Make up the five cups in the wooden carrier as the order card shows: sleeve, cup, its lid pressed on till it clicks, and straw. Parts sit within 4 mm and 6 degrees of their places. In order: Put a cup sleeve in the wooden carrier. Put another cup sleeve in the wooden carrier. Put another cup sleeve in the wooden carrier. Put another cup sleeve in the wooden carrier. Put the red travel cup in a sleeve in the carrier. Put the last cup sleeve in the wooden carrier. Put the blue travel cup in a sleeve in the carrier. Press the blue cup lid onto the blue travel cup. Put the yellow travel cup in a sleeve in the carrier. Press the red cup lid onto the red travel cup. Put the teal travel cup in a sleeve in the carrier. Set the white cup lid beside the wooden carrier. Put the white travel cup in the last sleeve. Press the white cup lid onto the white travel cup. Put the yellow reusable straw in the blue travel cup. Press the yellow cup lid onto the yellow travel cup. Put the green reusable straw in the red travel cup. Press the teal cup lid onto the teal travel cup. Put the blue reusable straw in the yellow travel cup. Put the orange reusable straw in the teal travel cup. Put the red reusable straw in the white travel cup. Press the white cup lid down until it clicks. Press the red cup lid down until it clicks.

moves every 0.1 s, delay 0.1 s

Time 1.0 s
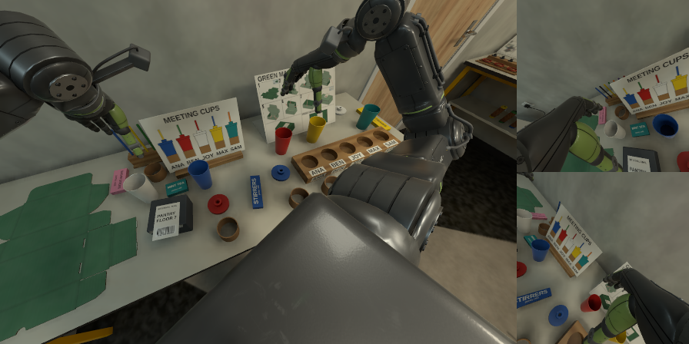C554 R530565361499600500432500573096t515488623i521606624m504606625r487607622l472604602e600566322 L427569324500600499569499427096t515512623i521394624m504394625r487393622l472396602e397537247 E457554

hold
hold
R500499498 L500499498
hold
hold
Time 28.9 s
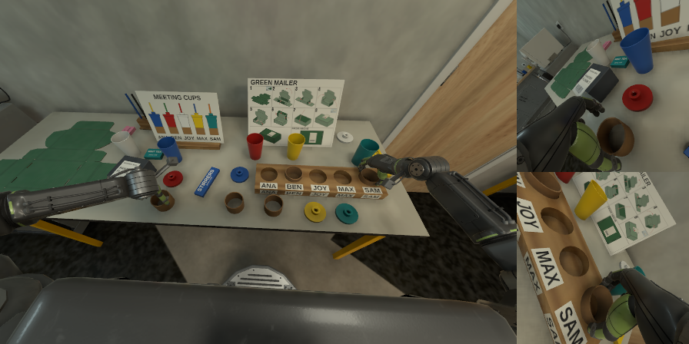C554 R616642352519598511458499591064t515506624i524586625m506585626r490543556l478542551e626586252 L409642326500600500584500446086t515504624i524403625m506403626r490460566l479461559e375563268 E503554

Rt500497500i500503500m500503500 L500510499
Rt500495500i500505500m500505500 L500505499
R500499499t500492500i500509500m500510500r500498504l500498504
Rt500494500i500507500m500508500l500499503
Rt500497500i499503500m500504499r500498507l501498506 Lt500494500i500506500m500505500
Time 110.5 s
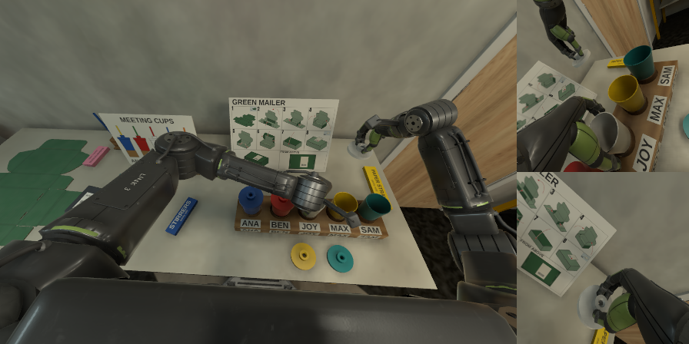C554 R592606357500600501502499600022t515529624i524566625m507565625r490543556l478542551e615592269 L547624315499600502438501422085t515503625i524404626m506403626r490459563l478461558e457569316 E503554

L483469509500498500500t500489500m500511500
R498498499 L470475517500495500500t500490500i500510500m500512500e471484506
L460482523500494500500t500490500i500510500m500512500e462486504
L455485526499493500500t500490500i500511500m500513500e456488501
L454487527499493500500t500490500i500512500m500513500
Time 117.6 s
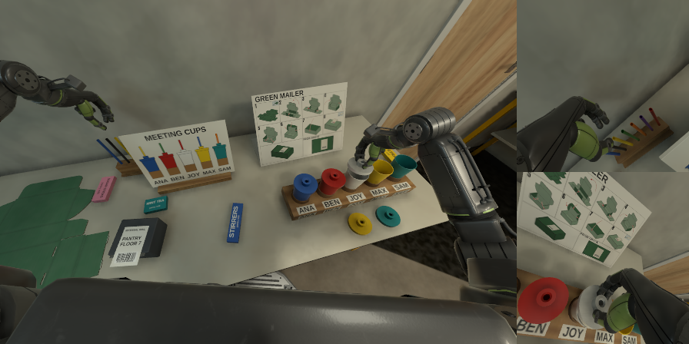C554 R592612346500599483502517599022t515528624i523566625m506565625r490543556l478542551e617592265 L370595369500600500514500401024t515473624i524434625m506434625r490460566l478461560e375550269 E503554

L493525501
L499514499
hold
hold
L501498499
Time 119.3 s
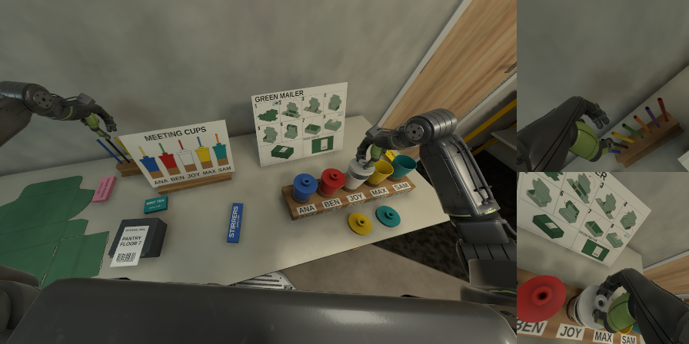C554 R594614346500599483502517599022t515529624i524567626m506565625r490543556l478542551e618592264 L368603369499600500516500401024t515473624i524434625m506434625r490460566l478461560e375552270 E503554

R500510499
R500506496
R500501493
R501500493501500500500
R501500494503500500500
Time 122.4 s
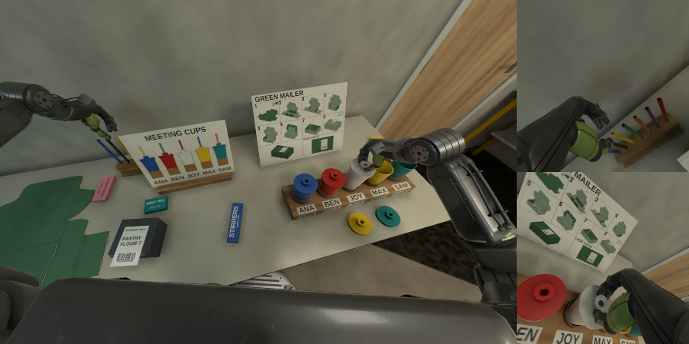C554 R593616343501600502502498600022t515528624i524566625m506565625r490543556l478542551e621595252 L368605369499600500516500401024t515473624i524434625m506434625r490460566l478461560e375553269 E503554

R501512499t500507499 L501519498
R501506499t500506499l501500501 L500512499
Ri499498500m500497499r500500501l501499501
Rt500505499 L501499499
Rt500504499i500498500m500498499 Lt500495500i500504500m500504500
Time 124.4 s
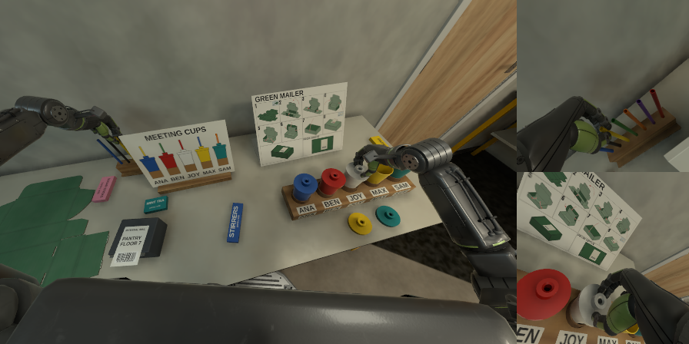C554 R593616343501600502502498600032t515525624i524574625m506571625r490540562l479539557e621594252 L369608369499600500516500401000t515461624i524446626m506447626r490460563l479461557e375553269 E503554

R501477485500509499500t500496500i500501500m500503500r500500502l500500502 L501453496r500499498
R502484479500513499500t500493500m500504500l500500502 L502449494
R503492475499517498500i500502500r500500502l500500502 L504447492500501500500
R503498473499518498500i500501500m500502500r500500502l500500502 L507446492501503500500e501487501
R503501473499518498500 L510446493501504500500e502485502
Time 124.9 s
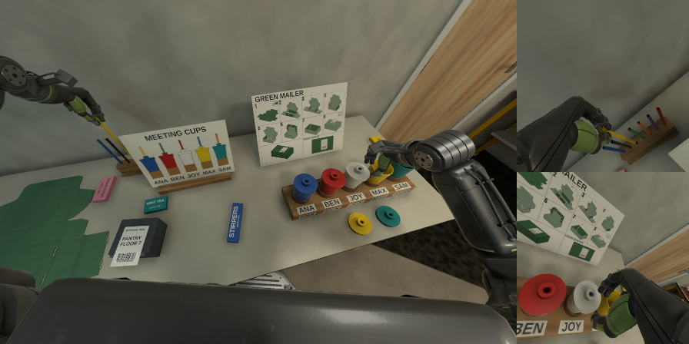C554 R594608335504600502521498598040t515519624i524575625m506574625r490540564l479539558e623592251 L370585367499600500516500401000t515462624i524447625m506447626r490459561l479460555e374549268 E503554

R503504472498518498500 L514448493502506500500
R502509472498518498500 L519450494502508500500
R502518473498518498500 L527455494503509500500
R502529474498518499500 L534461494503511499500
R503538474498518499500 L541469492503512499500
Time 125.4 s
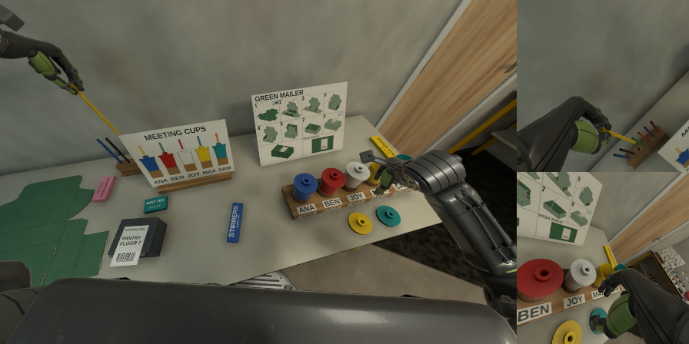C554 R595614319507600497556498583042t515518624i524575625m506575625r490540566l478539560e621597243 L381556364500600505501505400000t515462624i524447625m506447626r490459561l479460555e376541270 E503554

R503543475498517498500 L547475491502513499500
R502543479498514498500 L550481491502512499500
R502539485499510499500 L552486490501510499500
R502531490499507500500 L552490489500509499500i500502500
R501523493499504500500e495503491 L552492488500509500500e505493509
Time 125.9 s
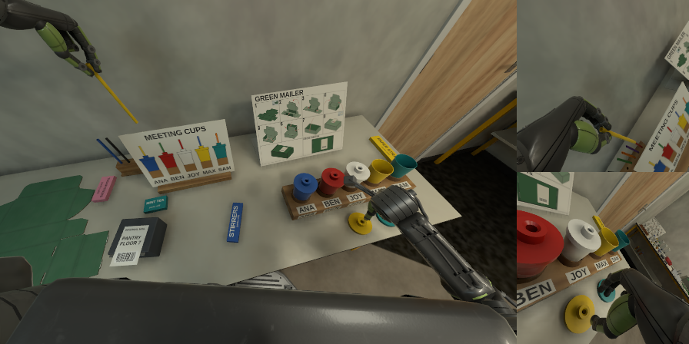C554 R596636308508599492576499565042t515518624i524575625m506575625r490540566l478539560e615604232 L407545360503600508479509403000t515462624i524447625m506447626r490459561l479460555e377539274 E503554

R500515496500502500500e497500495 L552495487499507500500t500495498m500503498e506492509
R500509498 L553497487499506499500t500494498i499503498l500500499
L552499486499506500500r500499499
R500501498500500500500 L552499486499506500500
L552500486499505500500i499503499
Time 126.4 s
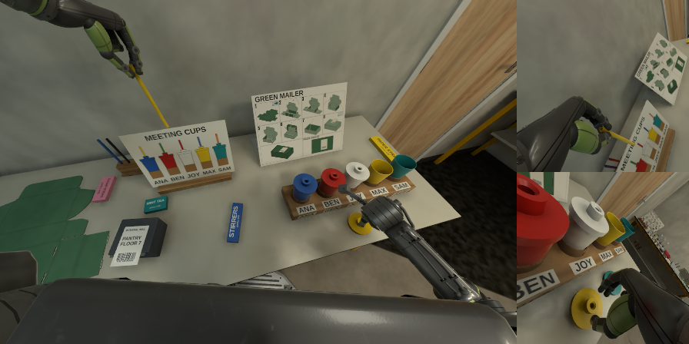C554 R596643307508599492578499563042t515518624i524575625m506575625r490540566l478539560e614605230 L436544354503600507467507406000t516462624i524447625m506448625r490458560l479460554e382536282 E503554

L552502486499504500500
L552503486499504500500e517490520
L551504487499503500500e519489520
L551505486500503500500e522491522
L551506486500503500500e526490523
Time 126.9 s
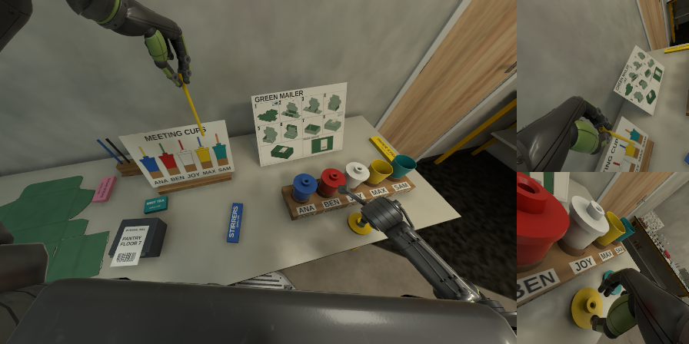C554 R596643307508599491578499563042t515518624i524575625m506575625r490540566l478539560e614605230 L464546347503600505460506408000t516462624i524447625m506448625r490458560l479460554e392531293 E503554

L551506486499502500500
L551508486499502500500
L550509487500502500500
L550510487
L550511487501501499500
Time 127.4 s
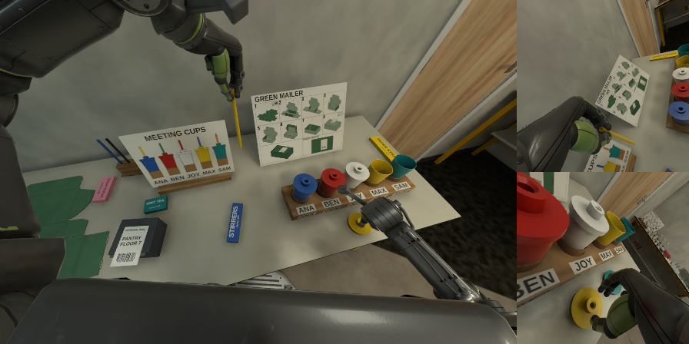C554 R596643307508599491578499563042t515518624i524575625m506575625r490540566l478539560e614605230 L492551340502600504457505410000t516462624i524447625m506448625r490458560l479460554e410526306 E503554

L549512487e542494517
L549513487500501500500e543492514
L549514487
L548515488501500500500
L547517489
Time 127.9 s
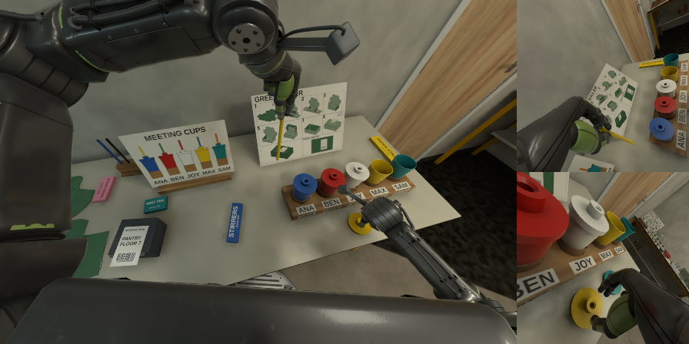C554 R596643307508599491578499563042t515518624i524575625m506575625r490540566l478539560e613605230 L520558334502600504456505411000t516462624i524447625m506448625r490458560l479460554e435524314 E503554

L544518490501500499500
L538519491
L527518494
L517515497
L507508499
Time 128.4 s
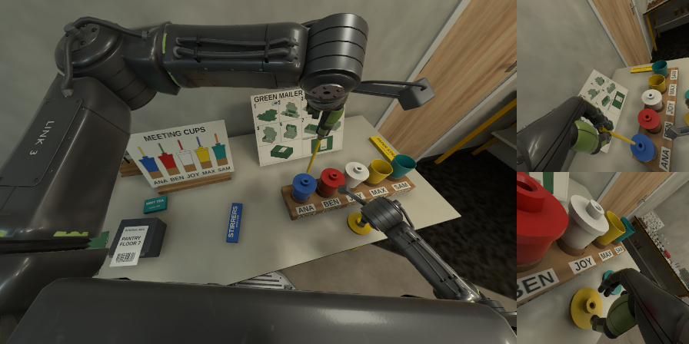C554 R596643307508599491578500563042t515518624i524575625m506575625r490540566l478539560e613605230 L541569331502600506456506411000t516462624i524447625m506448625r490458560l479460554e453528316 E503554

hold
hold
hold
hold
Li500502500r499500499l500499499
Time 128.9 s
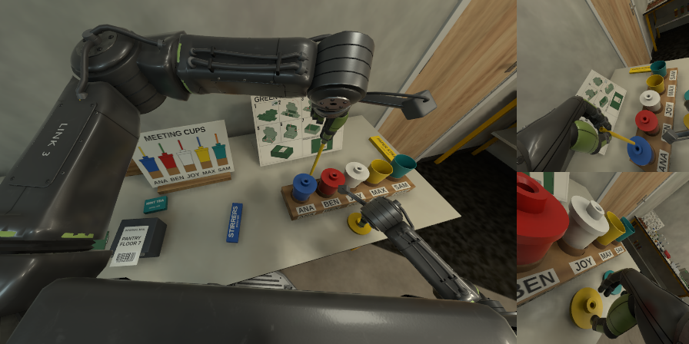C554 R596643307508599491578499563042t515518624i524575625m506575625r490540566l478539560e613605230 L542570331503600506456506411000t516462624i524447625m506448625r490458560l479460554e453528317 E503554

hold
R498498500
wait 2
R499499499
hold
R499504499 L499501497
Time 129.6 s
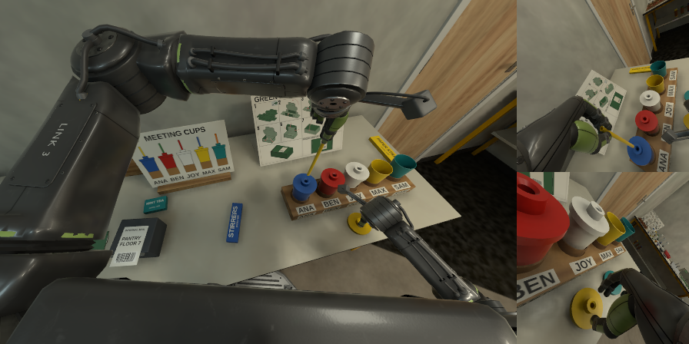C554 R595643307508599491578500563042t515518624i524575625m506575625r490540566l478539560e613605231 L542570331503600506456506411000t516462624i524447626m506447625r490458559l478459553e453528316 E503554

R498513500 L499506496
R497517500 L498511496e502501500
R498513500 L498512497e500504501
R499507499t500511500i500489500m500488500 L498511499e502505501
L498511499e501505501
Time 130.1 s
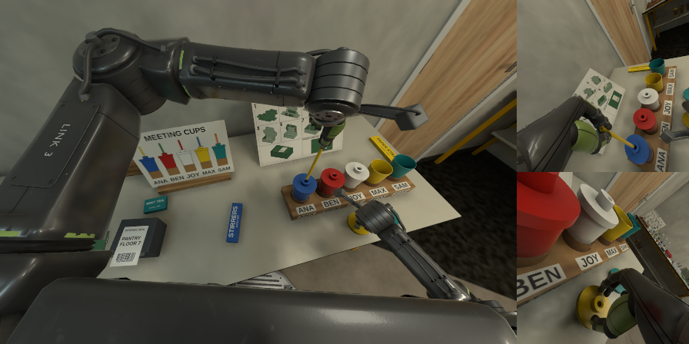C554 R595650307508599492578499563041t515518624i524575625m506575625r490540566l478539560e611607229 L542575330503600506456506411000t516462624i524447626m506447625r490458559l478459553e453530317 E503554

R498501498t500511500i500488500m500489500 L499509499e502505501
Rt500497500i500494500 L499509499
Rt501500500m500499500 L499507499
Rt501505499i500499499m500497499r500500499l501500499
Rt501507499i499498499r500500497l501500497
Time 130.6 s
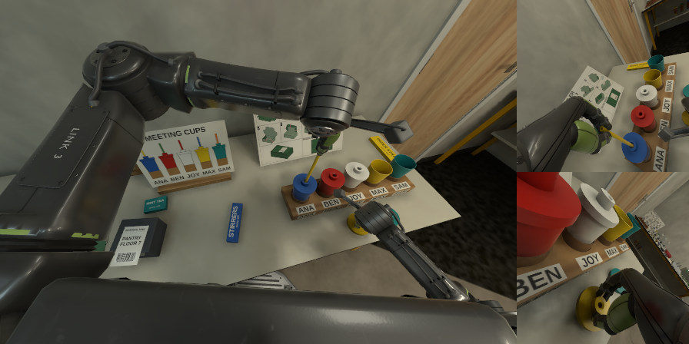C554 R595650308508599492578499563026t515523624i524565626m506563626r490540566l478539560e611607229 L542580330503600506456506411000t516462624i524447626m506447625r490458559l478459553e453532318 E503554

Rt500508499m500497499
Rt500507499r500500497l500500497
Rt500506499i500497500r500500497l500500498
Rm500496499l500500498
L497508501500500499500
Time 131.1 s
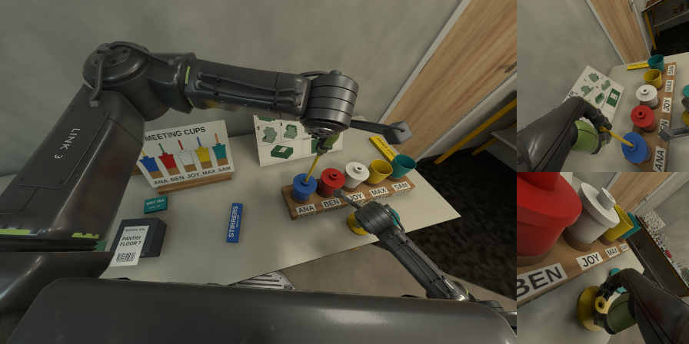C554 R595650307508599492578499563024t515525624i523565625m507563625r490540562l479539556e611607229 L542580330503600506456506411000t516462624i524447626m506447625r490458559l478459553e453532318 E503554

Rr500501498l500501498 L494523503499500497500
L493536503498500496500
L496543501
L499543499e502523502
L499537499
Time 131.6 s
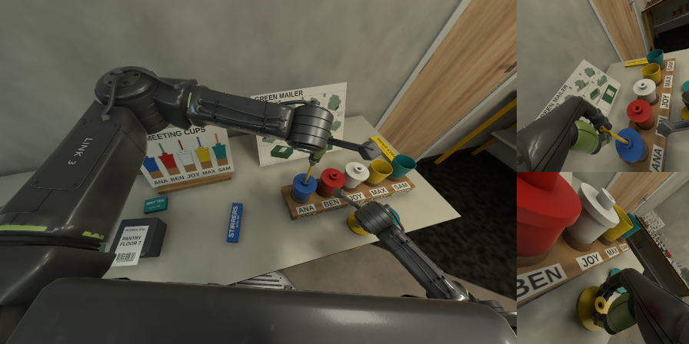C554 R595650307508599492578499563023t515525624i523564625m507563626r490541559l479540554e612607229 L541597331506600504456506410000t516462624i524447626m506447625r490458559l478459553e451544319 E503554

L499528499
L499519499
L499511499t500497499i499501499m500501499
L499506499t500501500i500500501m500501500
L499503499t500502500i500498500m500498500
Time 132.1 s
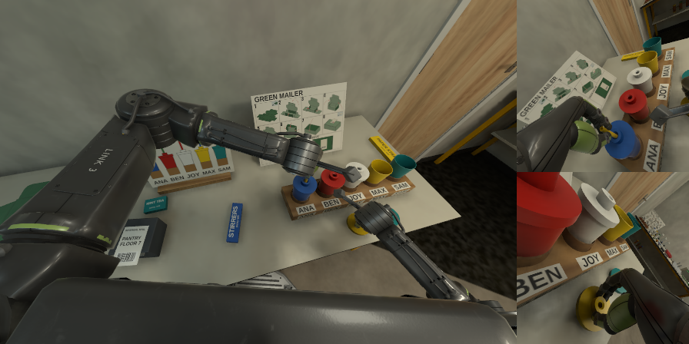C554 R595650307508599492578499563023t515525624i524564625m507563626r490541559l479540554e611607229 L540610331506600504456507410000t516462624i524446626m507447625r490458559l478459553e451551319 E503554

L499503499t500504500i500496500m500496500
L499503499t500510500i501488498m500487500r500500502l500500501
L499503499t500512500i500484498m500487500r500500503
Lt499506500i500487499m500492500r500499503l501502503
L499500499i499496499r500500502l501502503
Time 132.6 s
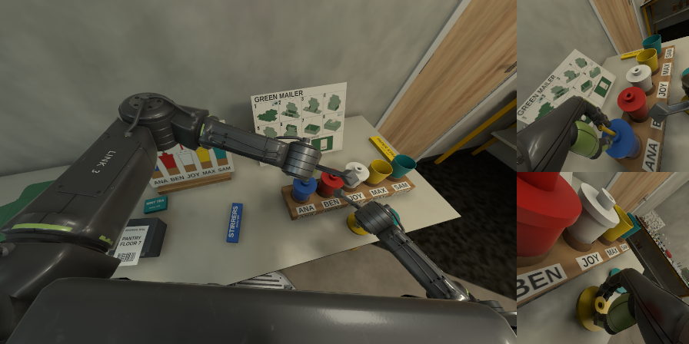C554 R595650307508599492578499563023t515525624i524564625m507563626r490541559l479540554e611607229 L540612331506600504456507410019t516471624i524437626m507436625r490458560l478459554e451552319 E503554

Li500501500r500500502l501501504
Lt500499500i500503500r500500502l501501502
Lr500500502l500500502
hold
Lr500501501l500500501
R500495499t500510497i500498499m499494497r500501499 L500492499
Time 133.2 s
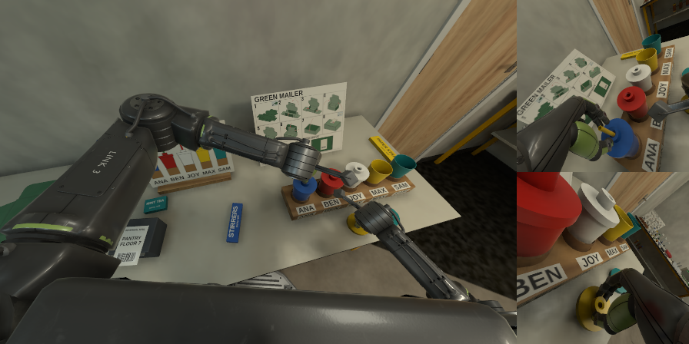C554 R595650307508599492578499563023t515525624i524564625m507563626r490541559l479540554e611607229 L540612331506600504456507410023t515472624i524434626m507434625r490458564l478461559e451552319 E503554

R502484500t500515496i500496498m499492496l500501499 L500479499r500501501
R508470503499498501500r500501498l500501498 L498470499e497481500
R516460506498496501500i499495499m500491497 L494469500r500501501e494480500
R522456510498494502500t500514497r499501498 L484471503500498500500i500499500e487481499
R526457514498492502500l500501499e522475510 L469475507499496500500
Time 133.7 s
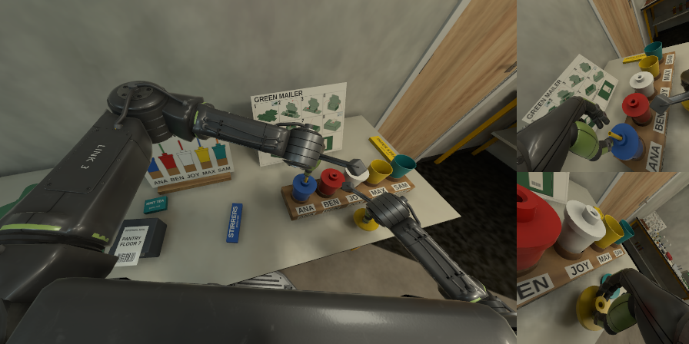C554 R599639309507599490576501565022t515526624i524563624m506563625r490542557l478541552e616602232 L540602331507600504456507410023t515472624i524434626m507434625r490459566l478461559e450546319 E503554

R525458519498491502500e519474513 L457478510499495500500
R523459525498490502500i500498500m499489496 L451480512500494500500
R517467532497489502500 L449485512500494501500
R510474541497488502500 L448486512500494501500
R505481547497486503500t499512497i499498499m500489495 L448488512499494501500
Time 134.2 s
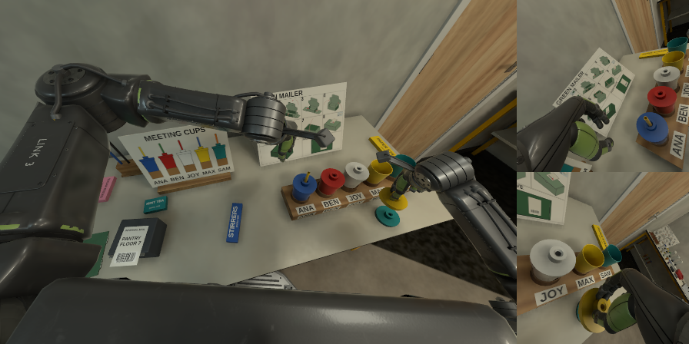C554 R612616324505599486561508579019t515528624i523560625m506564626r490543556l478542551e624589247 L515589337506600504466506406024t515472624i524433626m507434625r490460566l479461559e423538315 E503554

R503485549497486503500 L449488512499494501500e457495482
R504489545497487502500 L449489512500494501500e458494479
R506492538497488501500 L448491512500494501500
R507497528498491501500 L447492512500495501500
R505504518499494501500 L447492512500495501500
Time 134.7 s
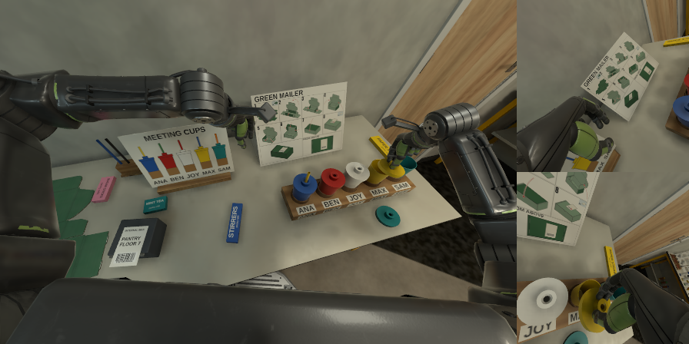C554 R616610347504598480540517590019t515527624i523559624m506564626r490543556l478542551e620586267 L486584344504600504477505403024t515472624i524433626m507434625r490460566l479461559e400537302 E503554

R503507509500496500500 L448493512500495501500
R501506505 L448494512499495501500e469503471
R500504502500499500500 L447495512499494501500e473502471
L447496513500494500500e477504472
R500500499 L447497513500495500500e480505473
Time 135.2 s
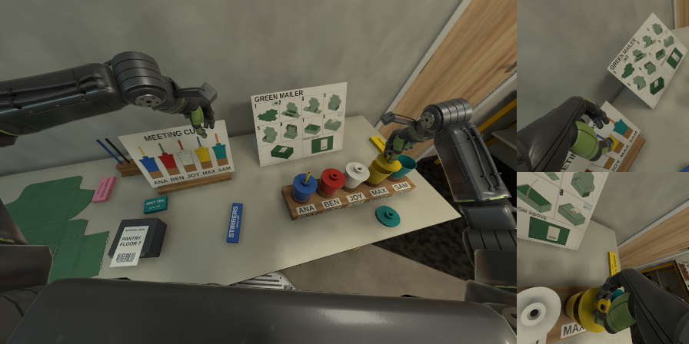C554 R618613352504598479535518592019t515527624i523559624m506564626r490543556l478542551e618587269 L458581351503600503487504401024t515472624i524433626m507434625r490460566l479461559e384539286 E503554

R500499499 L447498513500495501500
L448498512500494501500
L448499512500494501500
L448500513500494501500
Rt498512497i500499500m499489495 L448501512499494501500
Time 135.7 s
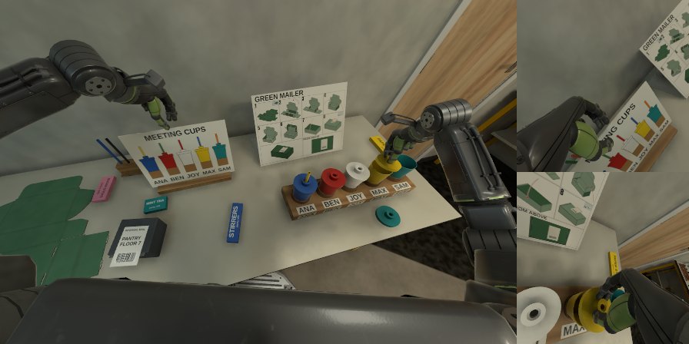C554 R618613352504598479535518592019t515527624i523559624m506564626r490543556l478542551e619587269 L429581358502600503497503400024t515472624i524433626m507434625r490460566l478461559e377543273 E503554

L448502512499494501500
L448504512500493500500e496502491
L449505512500492500500e497501493
L449506512500492501500e499501498
L450511512500491501500e500502500
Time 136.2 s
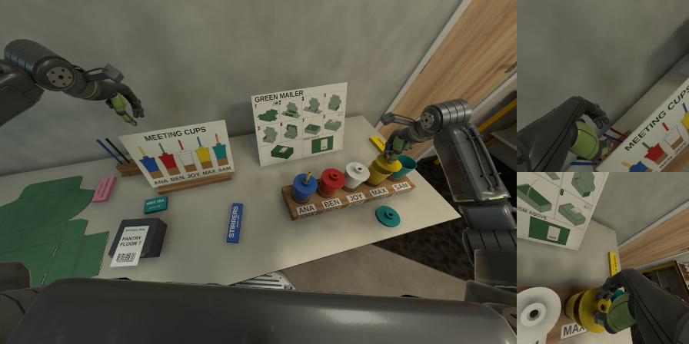C554 R618613352504598479535518592019t515527624i523559624m505564626r490543556l478542551e619587269 L400583365501600502510501401024t515472624i524433626m507434625r490460566l479461559e375544269 E503554

L452516512500490501500
L458522510499491501500
L467528508499493501500
L478529505500495501500
L489526502
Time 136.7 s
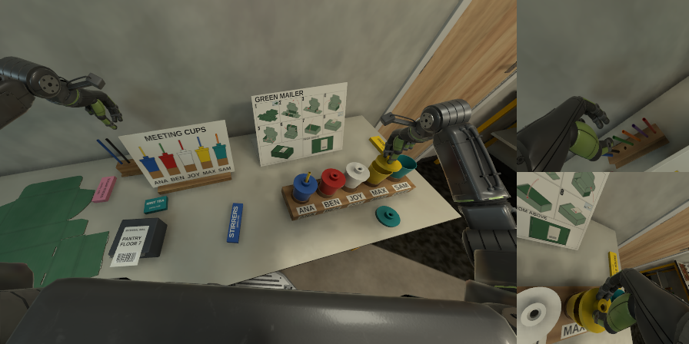C554 R618613352504598479535518592019t515527624i523559624m505564626r490543556l478542551e619587269 L377596370500600500525500403024t515472624i524433626m507434625r490460566l478461559e375547271 E503554

L497517500
L500506499
L501500498500499500500
hold
hold
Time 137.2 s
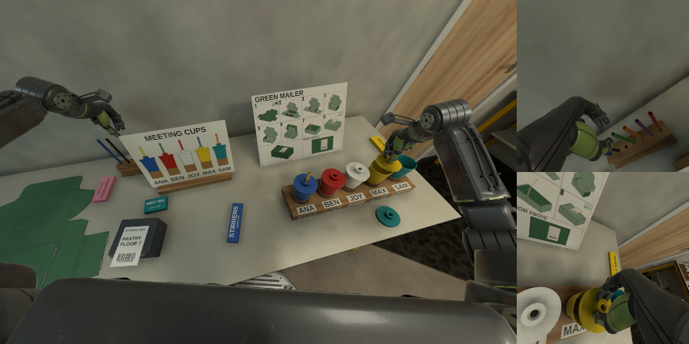C554 R618613352504598479535518592019t515527624i523559624m505564626r490543556l478542551e619587269 L375602371500600500527500404024t515472624i524433626m507434625r490460566l479461559e375548271 E503554

Rt497512496
hold
L502498499
hold
Rt500512497i500499499
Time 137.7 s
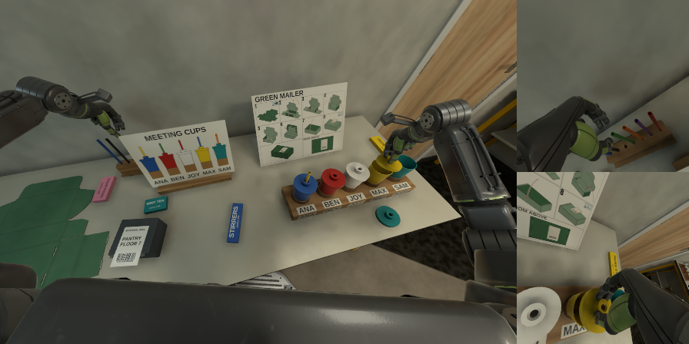C554 R618613352504598479535518592019t513527624i523559624m505564626r490543556l478542551e619587269 L376602371500600500527500404024t515472624i524433626m507434625r490460566l479461559e376548271 E503554

hold
hold
R497497502500499500500
R494497504500498499500
R496502503
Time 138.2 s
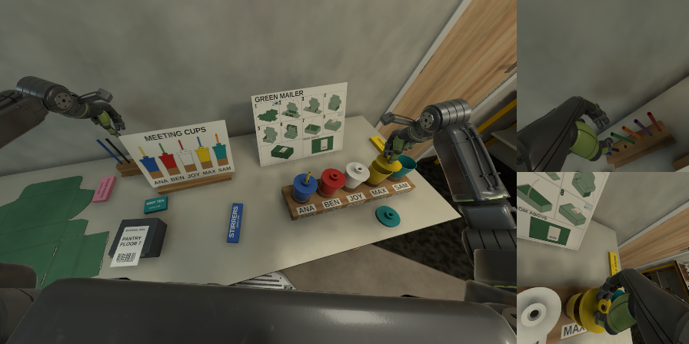C554 R617613353504598479534518592019t513527624i523558623m505564626r490543556l478542551e618587269 L376602371500600500527500404024t515472624i524433626m507434625r490460566l479461559e375548271 E503554

R498508500
R500511499
R501509498
R500505496t501513497m500488495
R499502494501500500500
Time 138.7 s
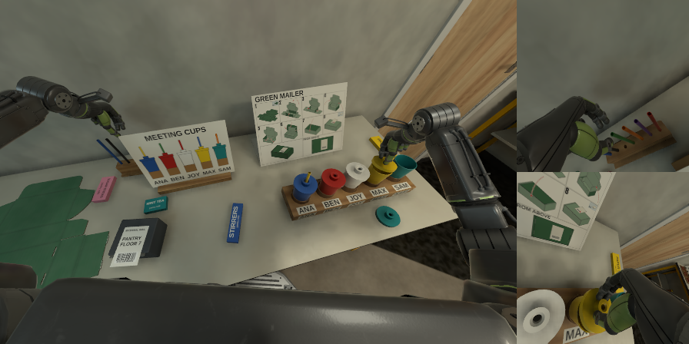C554 R616617353505598479533518593019t513527624i523558623m505564626r490543556l478542551e618589269 L376602371500600500527500404024t515472624i524433626m507434625r490460566l479461559e375548271 E503554

R498500494
R498500494502500500500
R499501495506500498500
R500502496509501496500
R500504497510501496500
